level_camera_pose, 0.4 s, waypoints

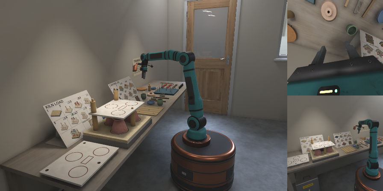R -16 426 2248, -12 99 -4, 23 -1 -97, 62. Base. Camera 648, -1 27 96, 100 3 0
R496607812488599496523499403062 B500500500

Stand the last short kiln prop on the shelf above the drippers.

R508616852498600500521500402062
